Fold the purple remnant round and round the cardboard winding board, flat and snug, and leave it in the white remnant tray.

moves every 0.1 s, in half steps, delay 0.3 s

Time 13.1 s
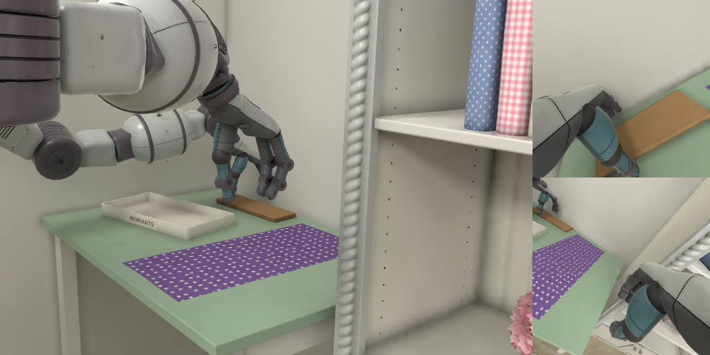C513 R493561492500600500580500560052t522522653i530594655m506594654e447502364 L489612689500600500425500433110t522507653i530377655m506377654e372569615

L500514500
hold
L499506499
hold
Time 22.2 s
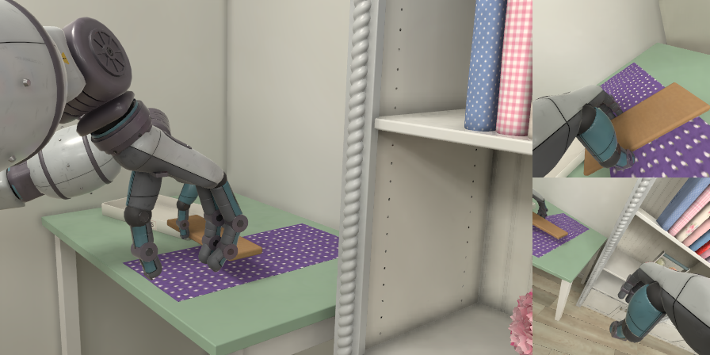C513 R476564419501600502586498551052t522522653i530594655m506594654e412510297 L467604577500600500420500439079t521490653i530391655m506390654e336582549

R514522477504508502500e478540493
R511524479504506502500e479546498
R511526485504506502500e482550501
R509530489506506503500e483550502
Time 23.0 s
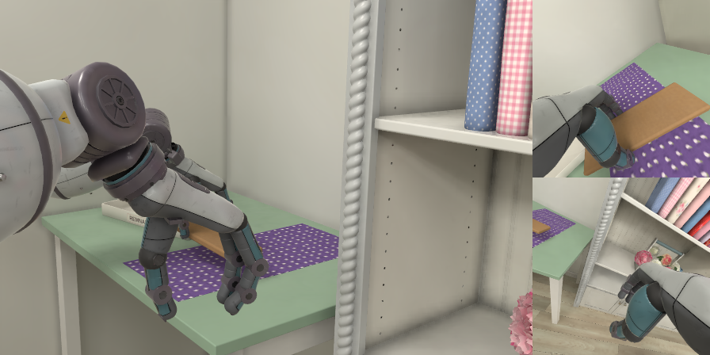C513 R481574411498600508591498542052t522522653i530594655m506594654e404528294 L467604577500600500420500439079t521490653i530391655m506390654e336582549

R502536520507502505500e495564524
R501536528508500503500e496564528
R501536537508498503500e498562531
R499534544508498503500e503562536
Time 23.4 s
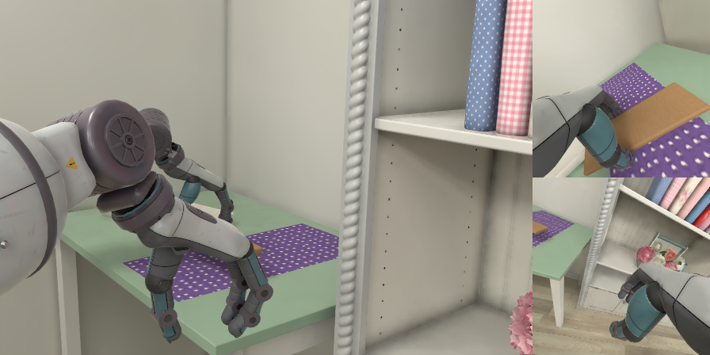C513 R482582413496599513592499540052t522522653i530594655m506594654e401541297 L467604577499600500420500439079t521490653i530391655m506390654e336581549

R498532551508496503500e505564541
R494532559508494503500e508562544
R493526566508494503500e512558549
R492524572508494503500e513558553
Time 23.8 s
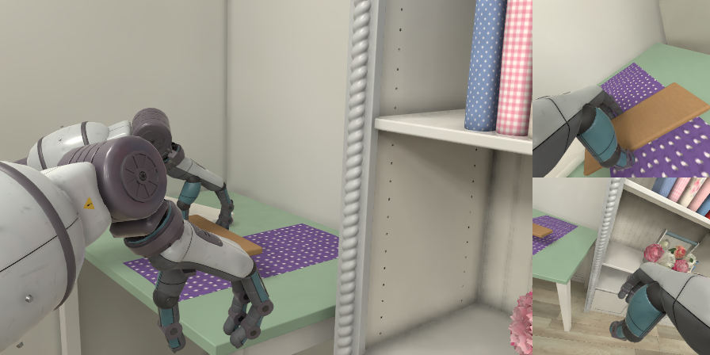C513 R482589422493598519591499541052t522522653i530594655m506594654e401554304 L467604577499600500420500439079t521490653i530391655m506390654e336581549

R492520577510492502500e514554557
R489516583508490500500e518550559
R486512586507490502500e521544562
R484508587506490500500e524540565 Lt502478498i499514500m501509500
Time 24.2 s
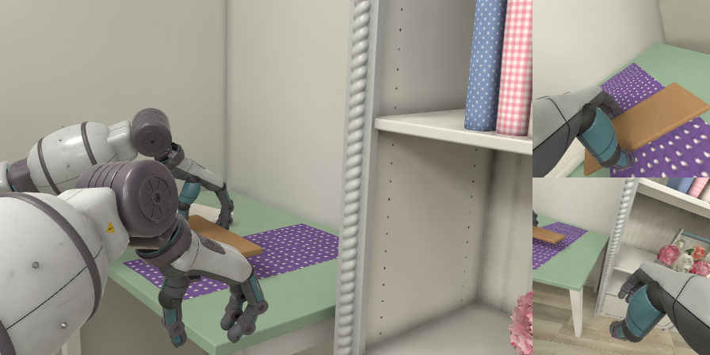C513 R481595438489596524589499546052t522522653i530594655m506594654e404567315 L467604577499600500420500439079t521490653i530391655m506390654e336582549

R483502586504490499500
R482504578500492500500
R484498571496494498500
R483496564493494498500
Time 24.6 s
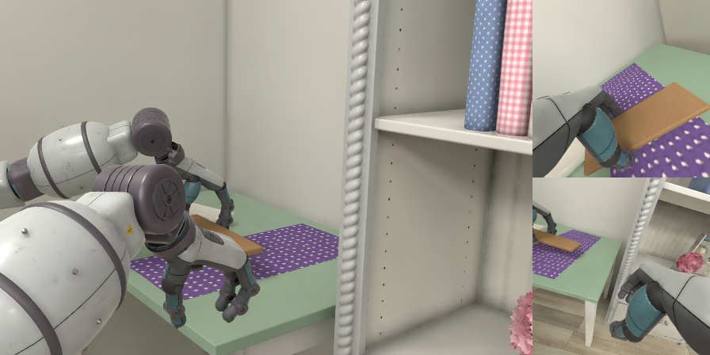C513 R477597457486595527585497552052t522522653i530594655m506594654e409577329 L467604577500600500420500439079t521490653i530390655m506390654e336581549

R483494559492494500500e534504555
R485492554490496498500e536500551
R485488552490498495500e533498551
R485490549490498495500e530500551
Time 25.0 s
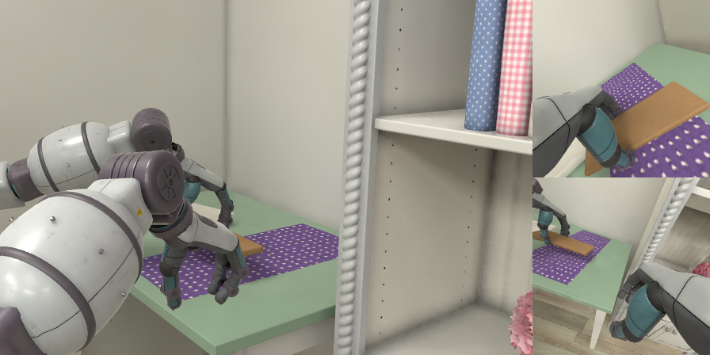C513 R473597472486596523582499557052t522522653i530594655m506594654e415582342 L467604577499600500420500439079t522490653i529390655m506390655e336582549

R485484546492496497500e532496550
R485486543492498497500e529494547
R488484540492498494500e528492545
R490482536492498494500e525490542
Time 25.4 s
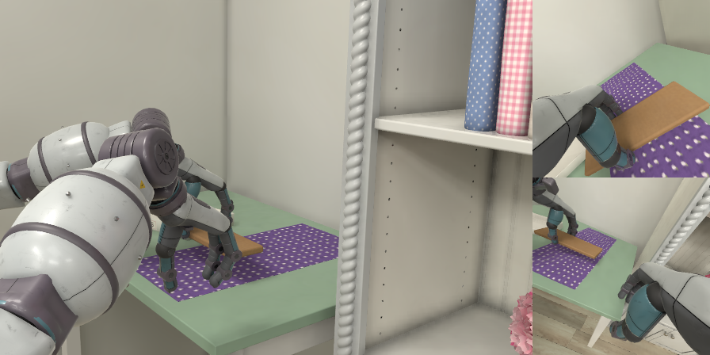C513 R470595483488598515581501559052t522522653i530594655m506594654e423582354 L467604577500600500420500439079t522490653i529390655m506390655e336582549

R490486533493498495500e523490541
R491484532493498495500e522488536
R490484528495500494500e521488535
R493484525495500494500e517490531
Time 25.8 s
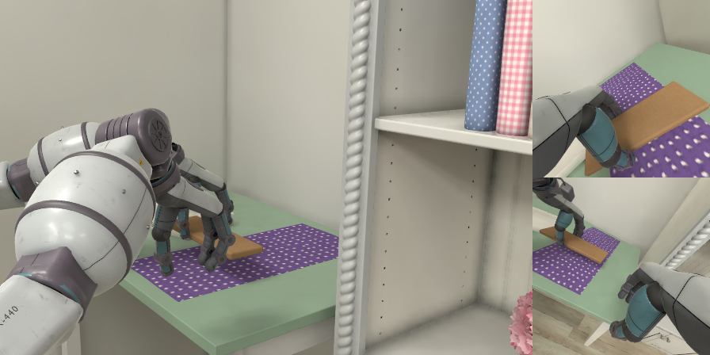C513 R468591491492599508580502560052t522522653i530594655m506594654e429580364 L467604577499600500420500439079t522490653i529390655m506390655e336582549

R492488521495500494500e516490529
R493486519495500494500e514490525
R495488515e512492522
R496490514497498497500e510492518
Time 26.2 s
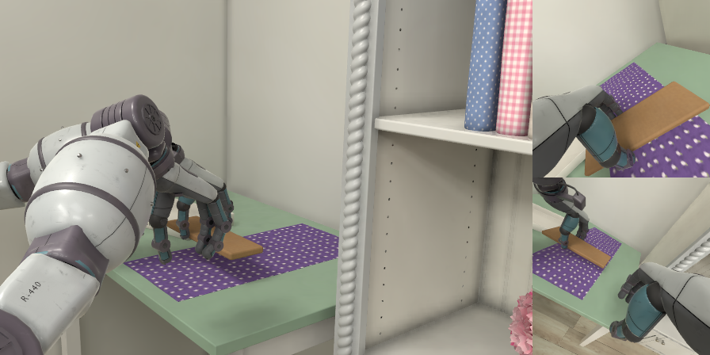C513 R466588497496600504580501560052t522522653i530594655m506594654e433578372 L467604577499600500420500439079t522490653i529390655m506390655e336582549

R497492511497500497500e509492513 Lt500478499
R497494508497500497500
R497494506
hold
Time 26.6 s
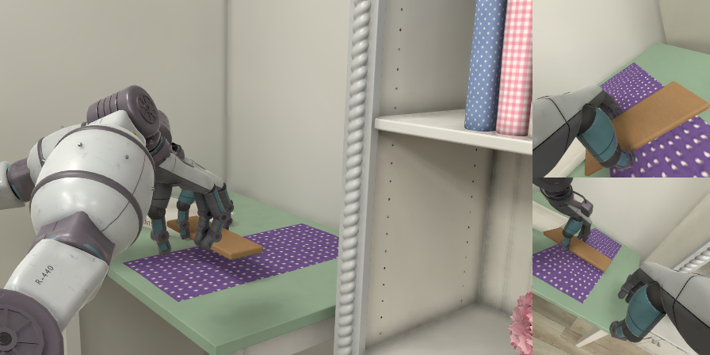C513 R465586500499600501580500560052t522522653i530594655m506594654e436576377 L467604577499600500420500439079t522490653i529390655m506390655e336582549

hold
hold
L501510499
L501524499
L503538497
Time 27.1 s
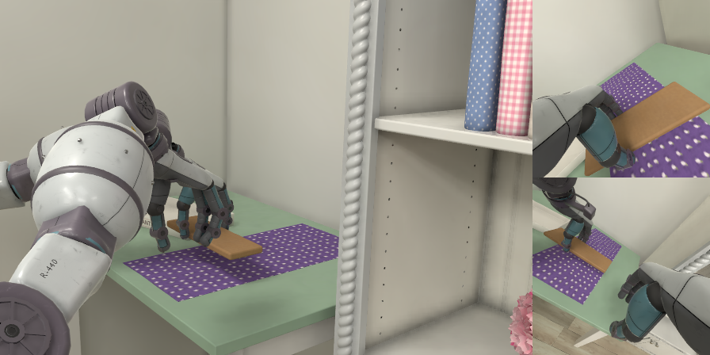C513 R465585501500600500580500560052t522522653i530594655m506594654e437575378 L467604577500600500420500439079t521490653i529391655m506390655e336582549

R501500501 L503544497
L503544497
R500500500 L501538499499498499500
L501528499
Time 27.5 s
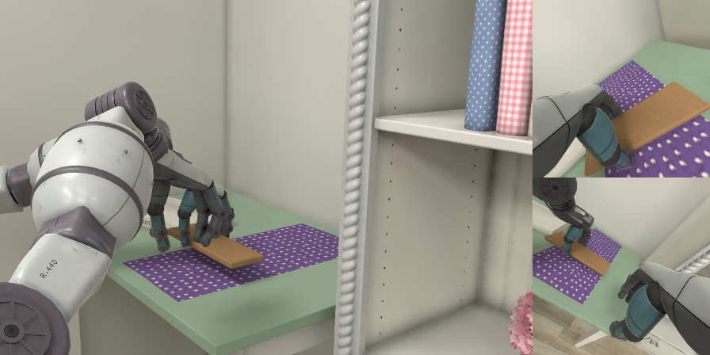C513 R465585501500600500580500560052t522522653i530594655m506594654e437575378 L467610577499600500420500439079t521490653i529391655m506390655e336583547

L500522500
L500512500
hold
hold
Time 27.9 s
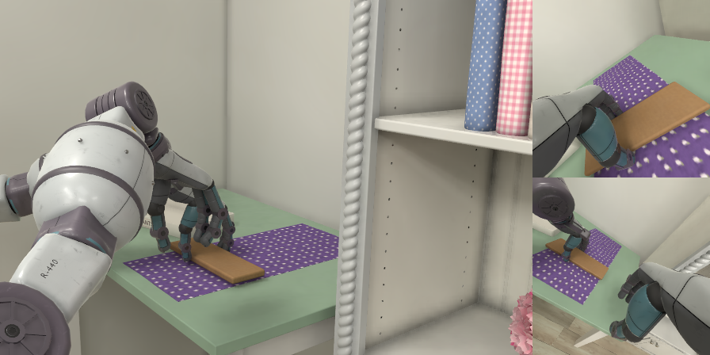C513 R465585501500600500580500560052t522522653i530594655m506594654e437575378 L468617576500600499421500439079t521490653i529391655m506390655e335585545

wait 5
Lt500489500i500507500m500504500
Lt500501500i500501500m500501500
Li500499500m500499500
Li500499500
Lt500499500i500499500m500498500
Lt500501500i500499500
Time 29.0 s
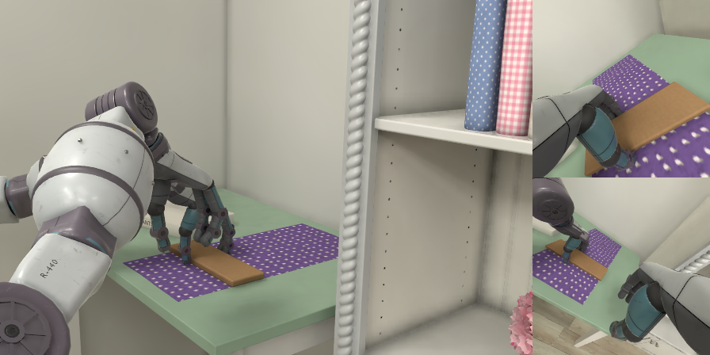C513 R465585501500600500580500560052t522522653i530594655m506594654e437575378 L468618576500600500421500439082t521492653i530390655m506390655e335586545

Lt500505500i500495500m500495500
Lt500511500i500490500m500492500
Lt500512500i500489500m500490500
Lt500511500i500491500m500490500
Li500496500m500495500
hold
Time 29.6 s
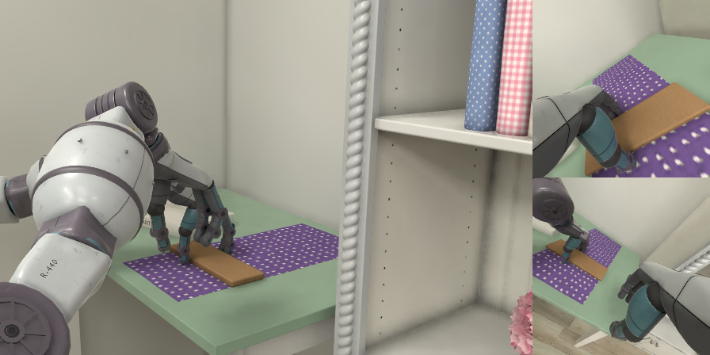C513 R465585501500600500580500560052t522522653i530594655m506594654e437575378 L468618576500600500421500439093t521498654i530384655m506384655e335586545

Li500501500
hold
hold
L501486501t500498500i500503500m500503500
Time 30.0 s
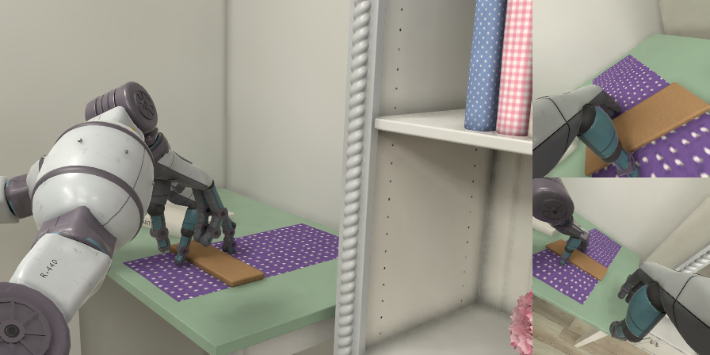C513 R465585501500600500580500560052t522522653i530594655m506594654e437575378 L468618576500600500421500439112t521509653i530376655m506376655e335586545

R500502503 L500468500t500494500i500506500m500506500
R499508511 L490450498t500491500i500509500m500509500
R498516521 L475446496t500490500i500510500m500510500
R496526534 L461464495t500490500i500510500m500511500
R495534542 L452490492500502500500t500490500i500510500m500511500
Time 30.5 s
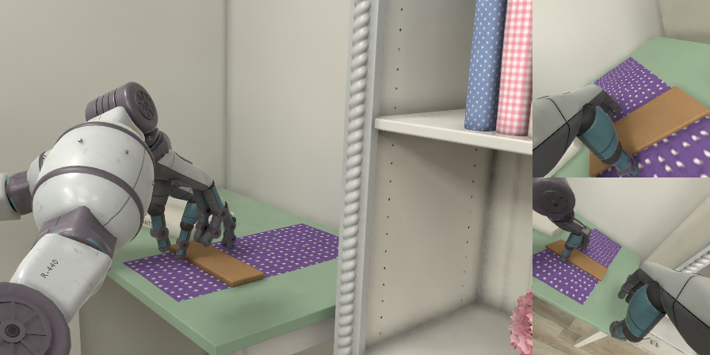C513 R465585502500600500580500560052t522522653i530594655m506594654e437575379 L468614576500600500421500439103t521504654i530381655m506380655e335585545

R496538547 L448506493t500490500i500511500m500511500e450520513
R498536545500500497500 L449502495t500491500i500511500m500511500
R496536547 L448502493t500491500i500510500m500511500
R496536547 L448504490t500491500i500504500m500505500
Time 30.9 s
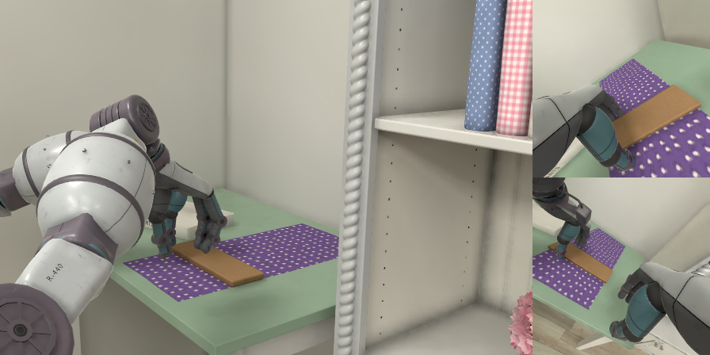C513 R464592509499600500580501560052t522522653i530594655m506594654e436578384 L459608575501600500421501439078t521492654i530394655m506393655e329587548

R495536545 L448504493501500501500t500502500
R495536545 L448504493t500497499i500506499m500503499
R496536544 L451504493500502500500t500500499i500502500m500502500
R496536544501500499500e490508531 L452508492t500495500
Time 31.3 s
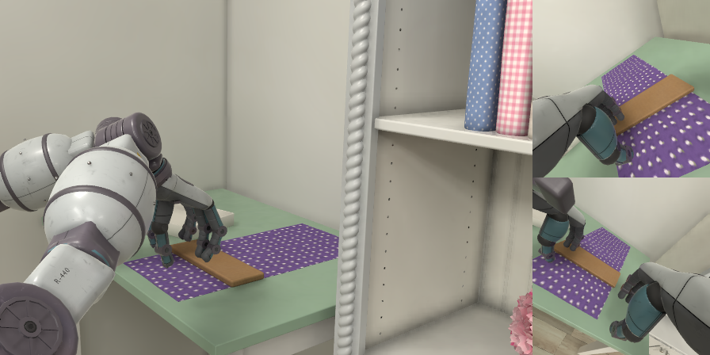C513 R463600520500600500580500560052t522522653i530594655m506594654e433581393 L447608573501600501421501439057t521481654i530404655m506404655e319591550

R497538535e492506524 L459512494t500494500i500502500m500502500
R497538527 L469518496t501487499i500508499m500505499
R499540514 L482528498t500499500i500499500m500499500
R500538506 L493532498m500498500
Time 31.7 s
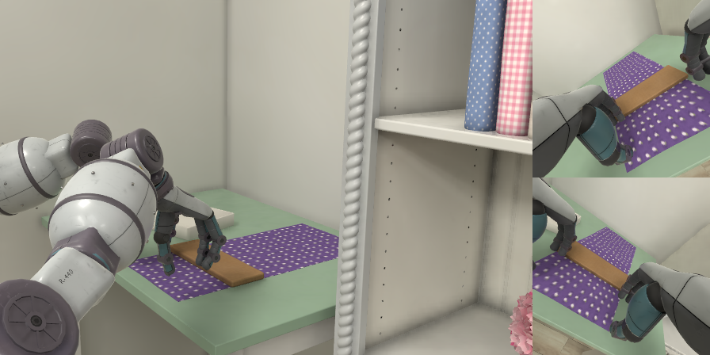C513 R462607529501600500580500560052t522522653i530594655m506594654e431583401 L436609572501600501420502440053t521480653i529406655m506406655e308594550

R501534501 L499532499
R500528500 L500530500t500503500
R500522500 L500524500
R499520499 L500520500
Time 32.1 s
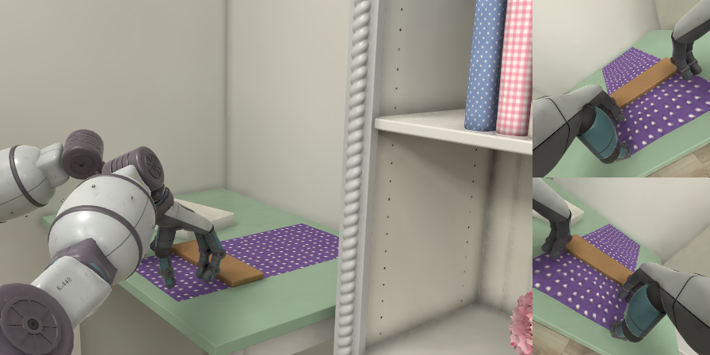C513 R462616532501600500580499560052t522522653i530594655m506594654e429585403 L433616571501600501420501440049t521476653i530407655m506406654e302596549

R500512500
L500514500
hold
Li501500500
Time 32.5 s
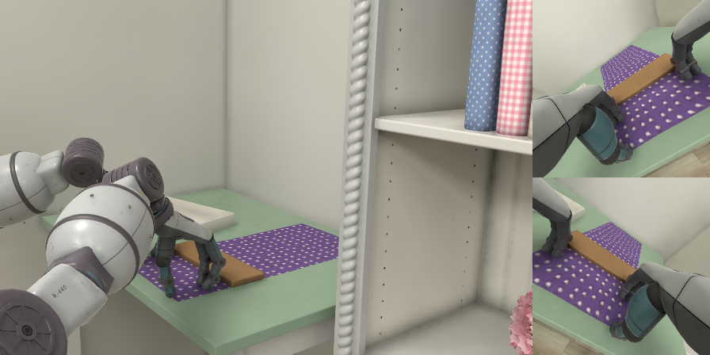C513 R462619532501600501580499560052t522522653i530594655m506594654e427587402 L433619571501600501420501440052t521478653i529406655m506406654e301597548

Rt500502500i500498500m500499500 L500512500t500499501i501502500m500502500
Rt500505500i500495500m500496500 L500510500t500496500i500505500m500505500
R501508501 L501508501t500496500
Ri500495500m500496500 Lt500496500i500505500m500505500
Rt500505500i500495500m500496500 Li500505500m500505500
Ri500495500m500496500 Lt500495500i500505500m500505500
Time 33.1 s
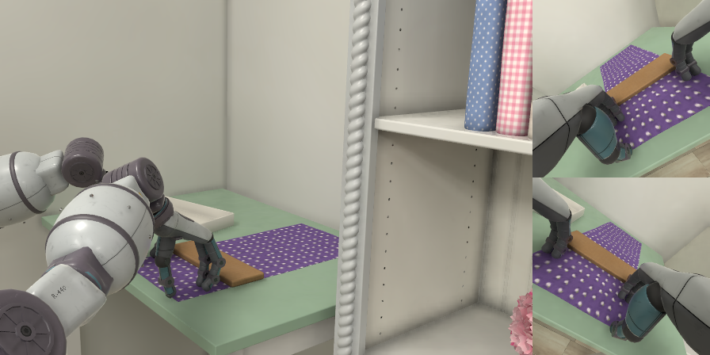C513 R462620532501600501580499560051t521522653i529593655m506593654e427587403 L433619571501600501420501440049t521477653i530407655m506407654e302597548

Rt500505500i501494500m500496500 Li500506500m500505500
R503508500t500505500i501494500m500496500 Lt500494500i500506500m500505500
Rt500506500i500494500m500496501 Li500506500m500505500
Rt500506500i500494500m500496501 Lt501493500i500506500m500505500
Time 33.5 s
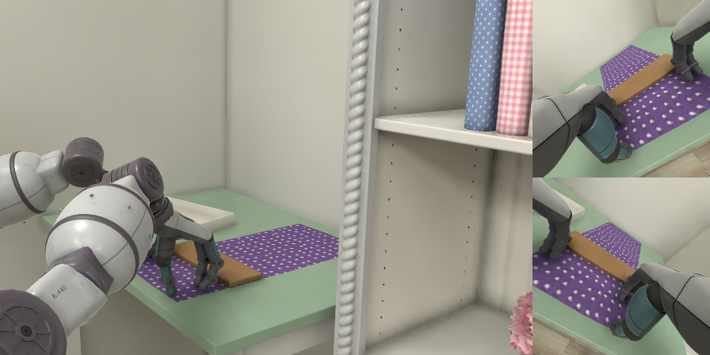C513 R462619532501600501580499560043t521525653i529588655m506588654e427587403 L433619571501600501420501440042t521476653i530412655m506414654e302597548

Rt500506500i500494500m500495500 Lt501493500i500506500m500505500
Rt500507500i500494500m500494500 Lt500492500i500506500m500505500
Rt500507500i500494500m500494500 Lt500492499i500507499m500505500
Rt500508500i500493500m500495500 Lt500491499i500507499m500505500
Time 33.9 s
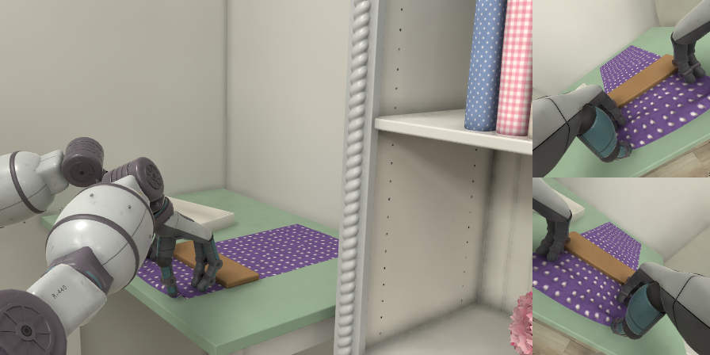C513 R462619532501600501580499560034t521528654i530582655m506583655e427587403 L433619571501600501420501440034t521474654i530419655m506420654e302597548

Rt500509499i500493499m500494499 Lt500491499i500506500m500505500
Rt500510499i500493499m500494499 Li500504500m500505500
Rt500510499i500493500m500495500 Lt501492499i500505500m500505500
Rm500496500 Lt501492500i500506500m500505500
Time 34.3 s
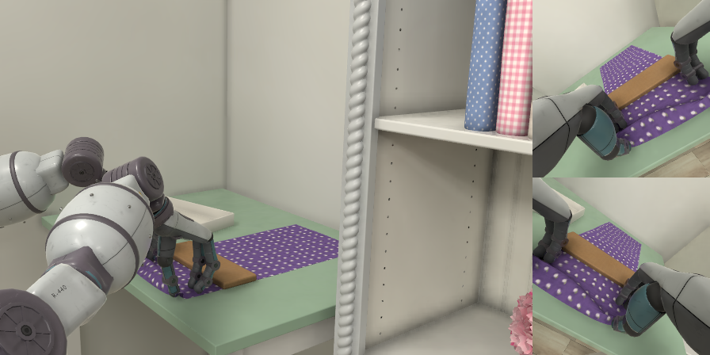C513 R462619532501600500580499560024t521532654i530575655m506576655e427587403 L433619571500600500420501440022t521469654i530427654m506426655e302597548

Rt500508499i500495500m500496500 Lm500505500
Rt500507499i500493499m500495500 Lt500493500i500506500m500505500
Rt500507499m500495500 Lt500490499i500506499m500505500
Rt501506500m500495500 Lt500489499m500504500
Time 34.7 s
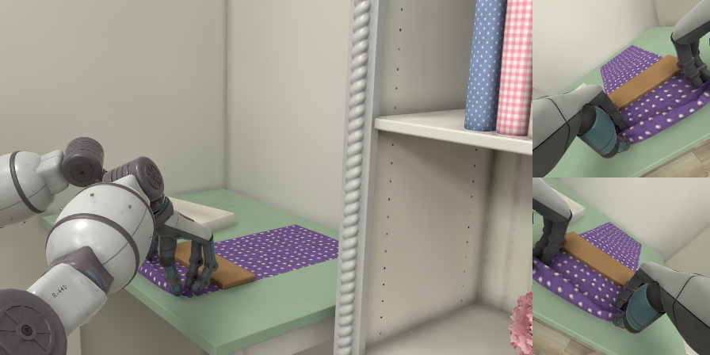C513 R462619532500600500580499561008t521540654i530567655m506569654e427587403 L433619571501600501420501440011t521464654i530432655m506432655e302597548

Rt501506500m500495500 Lt500490499
R503508500t501507500 Lt500491499
Rt501509499 Lt500490499
Rt500510499 Lt501493499
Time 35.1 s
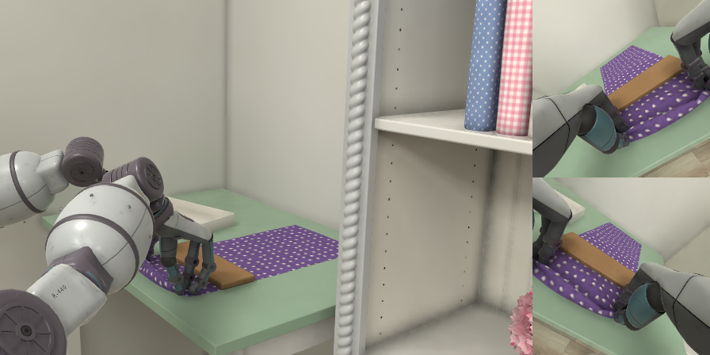C513 R462619532501600501580499560000t521544654i530562655m506564655e427587403 L433619571501600501420501440000t521458654i530438655m506438655e302597548

Rt501507498i500498499m500498499 Lt501490497i500506498m500502499
Rt501511496i499494498m500497498 Lt501485495i499509497m500504498
Rt502515495i499491497m500495498 Lt502482494i499511496m500505497
Rt502516495
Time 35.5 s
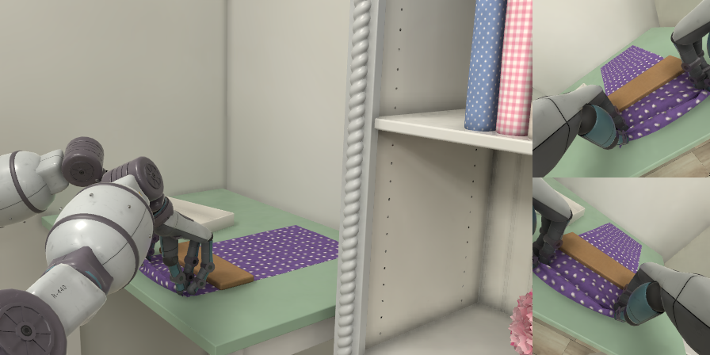C513 R462619532501600501580499561000t521548655i530561655m506561655e427587403 L433618571501600501420501440000t521455655i530436655m506439655e302597548

hold
hold
Rt503514495
Rt502504497i500502500m500507500
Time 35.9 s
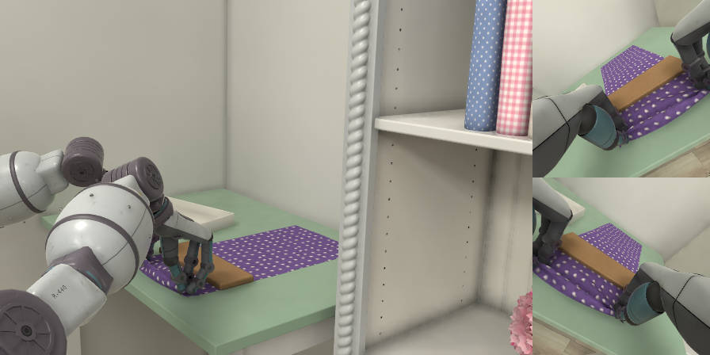C513 R462619532501600501580499560000t520550654i530561654m506558654e427587403 L433618571501600501420501440000t521455655i530438655m506441654e302597548

Rt501486500i500518503m499520502
Rt501474500i501532501m499530503
Rt501471500i501533500m500530500
Ri500531497m501524498
Rt500493500i499522495m502516498
Rt500499500i499515496m501510499
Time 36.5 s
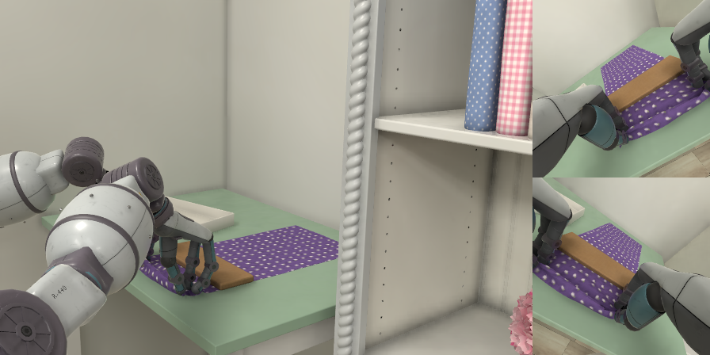C513 R462619532501600501580499560013t521539654i530570657m505576655e427587403 L433618571501600501420501440000t521455655i530438655m506441654e302597548

Ri500502499 L500510503
Ri500494503m500501500
Rt501500500i500491503m500498500
Rm500497501
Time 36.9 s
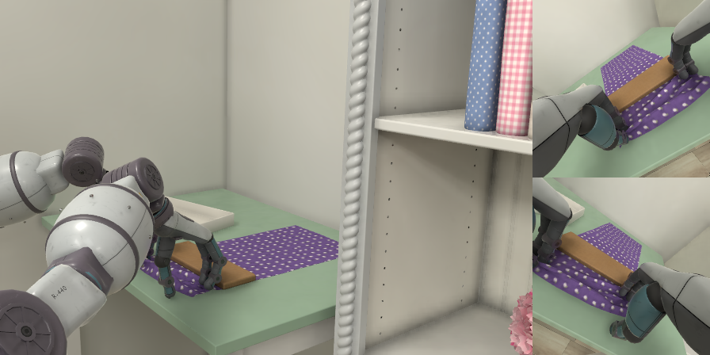C513 R462620532501600501580499560060t521521653i529603652m506600654e427587403 L433618571501600501420501440000t521455655i530438655m506441654e302597548

Rt501501500m500496501
Rm499495501
Ri500499500
Rm499496500
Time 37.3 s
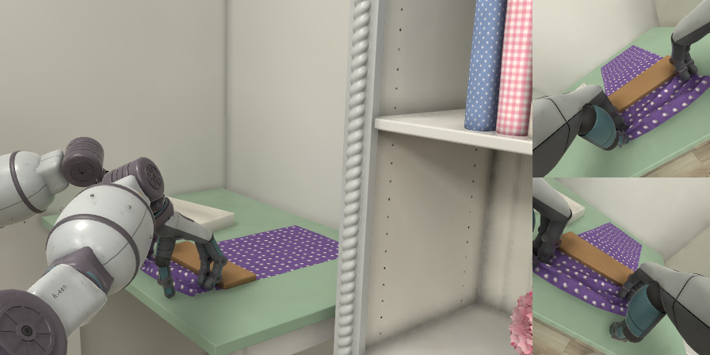C513 R462620532501600500580499560057t521520653i529596654m506600653e427587403 L433618571501600501420501440000t521455655i530437655m506441654e302597548

Rt501502500
hold
hold
R501496501t500502500i500499500m500498500
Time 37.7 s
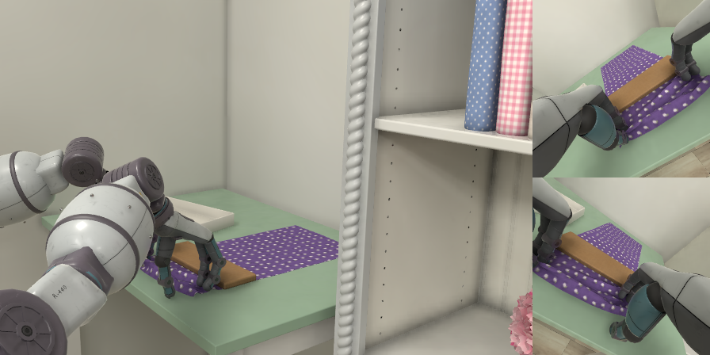C513 R462620532501600500580499561054t521520653i529595654m506595654e427587403 L433618571501600501420501440000t521455655i530437655m506441654e302597548

R503486503t500505500i500495500m500495500
R507480505t500507500i500492500m500492500
R508484506t500510500i500490500m500490500
R508492506t500511500i500489500m500490500
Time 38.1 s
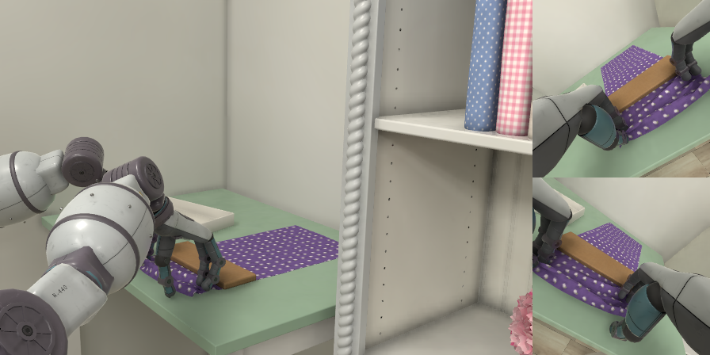C513 R462619532501600500580499561051t522522653i529594654m505593654e427587403 L433619571501600501420501440000t521455655i530437655m506441654e302597548

R510498508t500510500i500491500m500495500
R511500509t500503500i500496500m500495500
R511502509t500503500i500497500
R510508508t500500499i500499500m501500500
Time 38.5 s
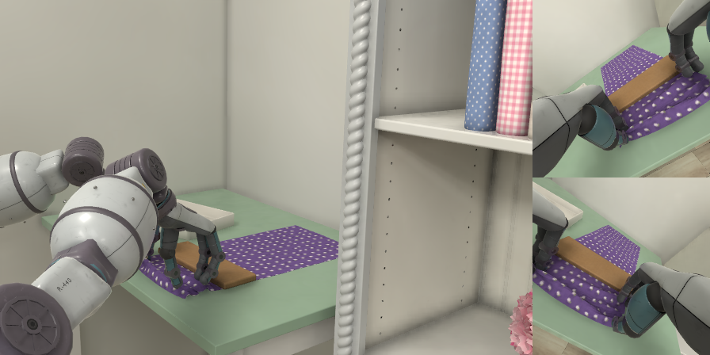C513 R464616533501600500580499560028t522533653i529582654m505581654e428586404 L433618571501600501420501440000t521455655i530437655m506441654e302597548

R508512506t500505499i500496500m500499500
R507516505t500502500i500499500
R503518503m500499500e500500497
R500516503t500505499i500496499m500497499
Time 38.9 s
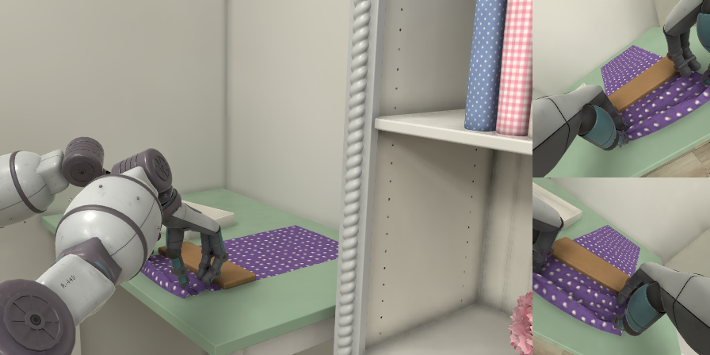C513 R466616535501600500580499560022t522536653i529578654m506579654e428585406 L433619571501600501420501440000t521455655i530437655m506441654e302597548

R501512501t500499500i501500500m501500500
Rt500499500i500501500
R500506500m500501501
Ri500502501
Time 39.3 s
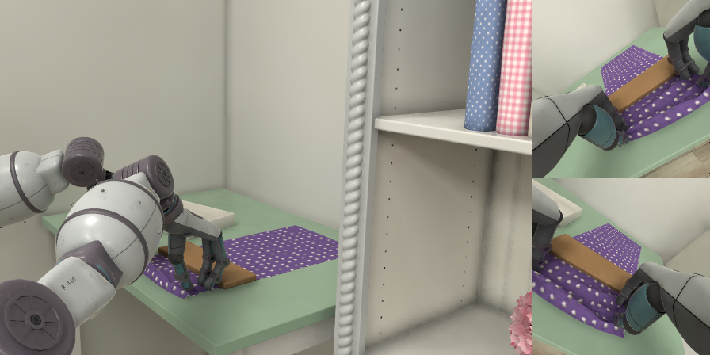C513 R466619535501600500580499560015t522540652i529575654m506577654e428585406 L433618571501600501420501440000t521455655i530437655m506441654e302597548

Rt499498501
Rt499495501i500504500m500503500
R500506500t499491501i500509500m500506500
R496506498t500486501i500513500m500509500
R494506497t500482500i500512500m500511500
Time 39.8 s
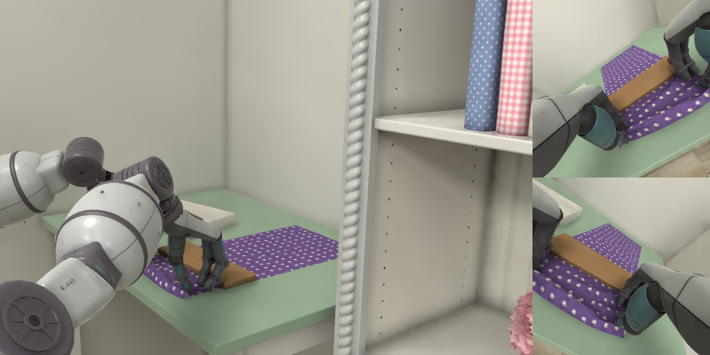C513 R466619535501600501580499560018t522539653i530577655m506577655e428586406 L433618571501600501420501440000t521455655i530437655m506441654e302597548

R494506497t500480500i500510500m500511500
R496506496t500482499m500508500
R496506496t500487499m500505500
R494506497m500503500
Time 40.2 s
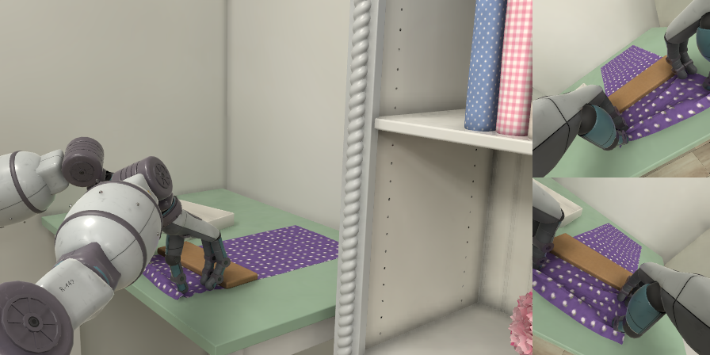C513 R465619535501600501580499560038t521529653i530589655m506586655e428586405 L433619571501600501420501440000t521455655i530437655m506441654e302597548

R494506497t500501500i500502500m500502500
R496506496t501508501i500498500m500499500
R496506496t501514500i500494499m500496499
R496506496t501516499i500491499m500495499
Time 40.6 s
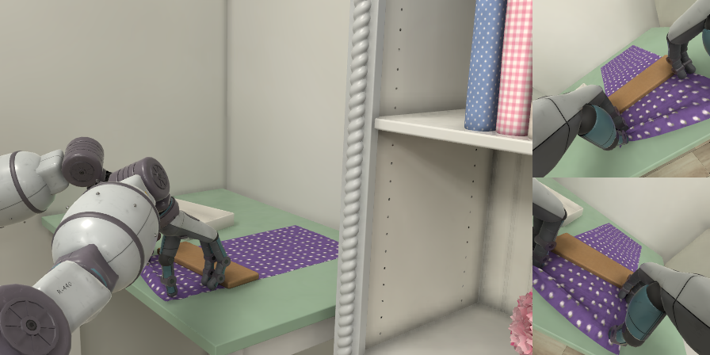C513 R464620534501600501580499560062t521512652i530594654m506594654e428586404 L433619571501600501420501440000t521455655i530437655m506441654e302597548

R497506497
Rt500509499i500496500m500497500
Rt500503500m500497500
Rt500500501
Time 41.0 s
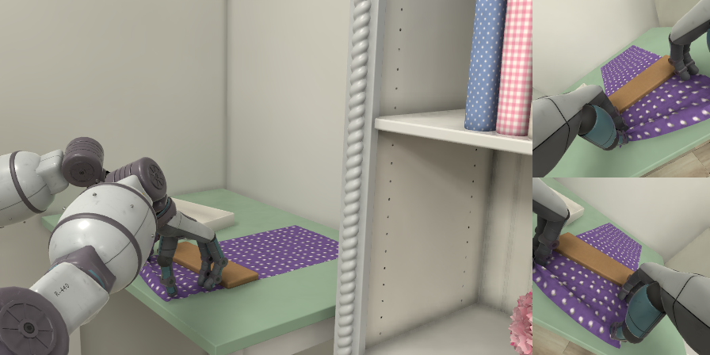C513 R463620533501600500580499560048t522523653i530590654m506592654e427587403 L433619571501600501420501440000t521455655i530437655m506441654e302597548

Rm500498500
R500502500i500499500m500498500
R500494500t500504500i500496500m500497500
R500486500t500508499i500494499m500496500
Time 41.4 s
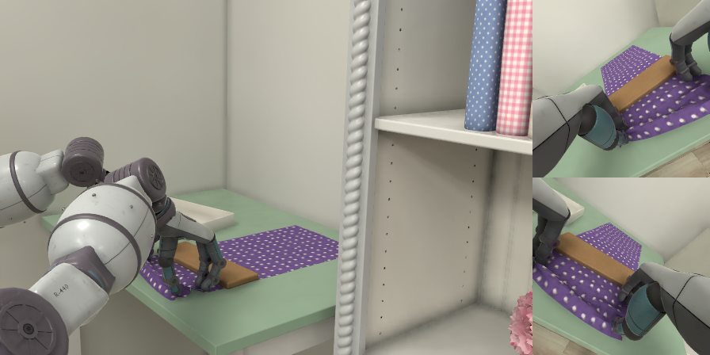C513 R463620533501600501580499560036t522530652i530586654m506588654e427587403 L433618571501600501420501440000t521455655i530437655m506441654e302597548

R496484498t500507499m500496500
R492490494t499495501i500505501m500503501
R490498492
R490504492
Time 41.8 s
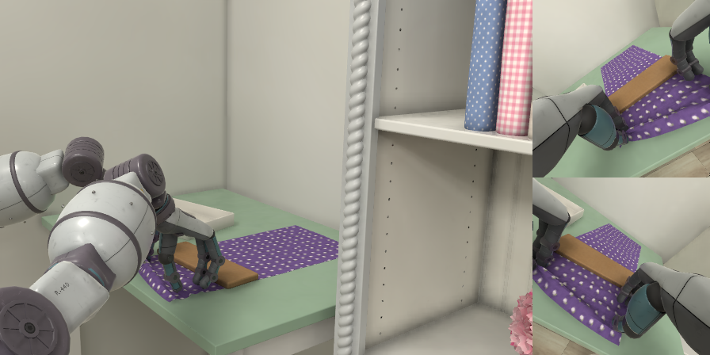C513 R463617532501600501580499560027t522535652i530581653m506584654e428586403 L433619571501600501420501440000t521455655i530437655m506441654e302597548

hold
hold
hold
L501502501500500500500
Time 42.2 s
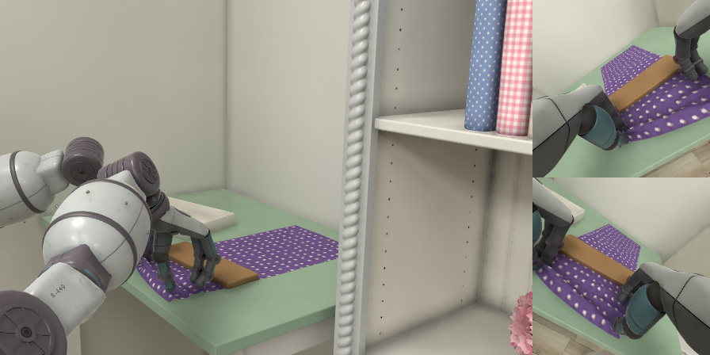C513 R460617531501600501580499560038t521529653i530587655m506588654e427587402 L433619571501600501420501440000t521455655i530437655m506441654e302597548

R500502500
hold
hold
hold
R500510500
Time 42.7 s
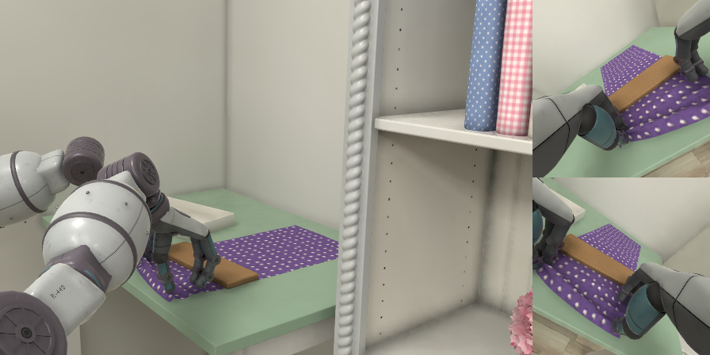C513 R460617531501600500580499560038t521529653i530587655m506588654e427587401 L433618571501600500420501440000t521455655i530437655m506441654e302597548

R497518500
R497520500
R499514499
R500510497
hold
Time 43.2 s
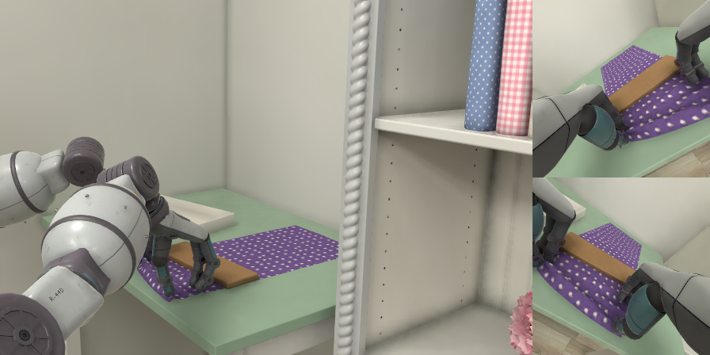C513 R460619531501600500580499561039t521529653i530587655m506588654e427588401 L433618571501600501420501440000t521455654i530437655m506441654e302597548

hold
R501510501t500504500i500497500m500497500
Rt500505500i500495500m500495500
R504510502m500495500
R507510502t501506500i500495500m500495500
